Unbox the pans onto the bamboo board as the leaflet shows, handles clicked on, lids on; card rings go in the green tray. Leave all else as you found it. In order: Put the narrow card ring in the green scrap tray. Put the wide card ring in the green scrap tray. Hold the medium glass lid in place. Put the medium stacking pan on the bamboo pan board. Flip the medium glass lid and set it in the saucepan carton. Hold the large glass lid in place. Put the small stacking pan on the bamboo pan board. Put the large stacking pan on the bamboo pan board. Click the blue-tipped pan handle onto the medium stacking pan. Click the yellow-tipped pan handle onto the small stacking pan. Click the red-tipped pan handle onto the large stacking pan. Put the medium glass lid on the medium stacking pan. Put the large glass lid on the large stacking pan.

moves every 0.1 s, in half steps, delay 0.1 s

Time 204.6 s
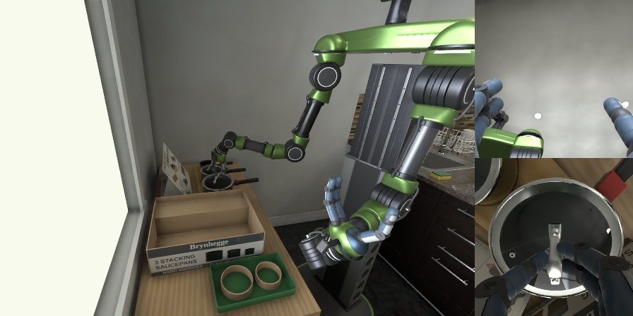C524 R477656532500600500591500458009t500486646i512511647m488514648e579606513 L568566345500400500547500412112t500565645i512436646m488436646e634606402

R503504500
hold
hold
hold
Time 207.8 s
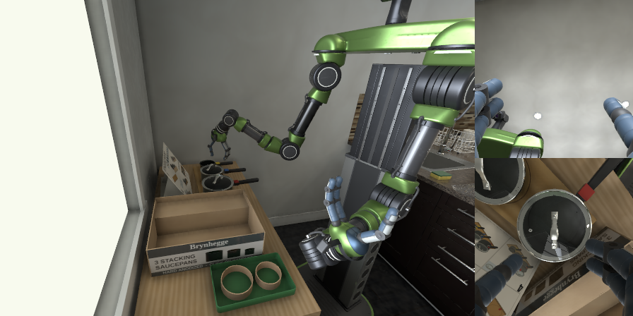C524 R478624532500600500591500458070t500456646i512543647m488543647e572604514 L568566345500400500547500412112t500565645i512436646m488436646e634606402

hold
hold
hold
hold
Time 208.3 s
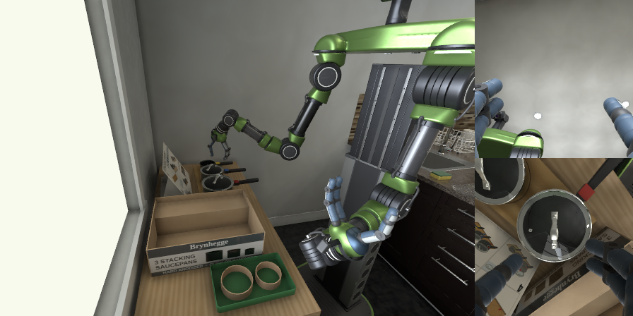C524 R478625532500600500591500458070t500456646i512543647m488543647e572604514 L568566345500400500547500412112t500565645i512436646m488436646e634606402

done
